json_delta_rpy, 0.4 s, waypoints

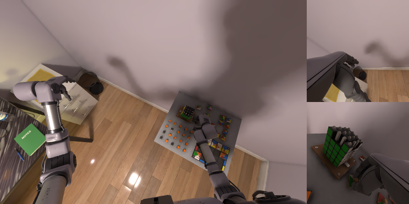R 355 -381 28, 0 0 -100, 93 -36 0, 15, tips 15 31 124, 22 60 125, 5 62 125, -11 40 66, -27 38 59. L 592 425 338, 0 0 -100, -100 0 0, 96, tips 15 12 123, 26 -105 124, 5 -106 125, -16 -106 122, -40 -102 103. Base. Camera 215 -8 946, 36 -5 -93, -14 -99 0

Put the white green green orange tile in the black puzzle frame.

{"right": {"position": {"x": 0.7, "y": -0.8, "z": -4.5}, "grip": 0.04, "thumb": {"thumb_x": 0.0, "thumb_y": 5.8, "thumb_z": 0.1}, "index": {"index_x": -0.2, "index_y": -5.6, "index_z": 0.2}, "middle": {"middle_x": 0.0, "middle_y": -7.8, "middle_z": 0.1}, "ring": {"ring_x": -0.1, "ring_y": -0.2, "ring_z": -0.1}, "little": {"little_x": -0.4, "little_y": 0.5, "little_z": -0.7}}, "left": {"position": {"x": 0.2, "y": -0.1, "z": -0.2}}}
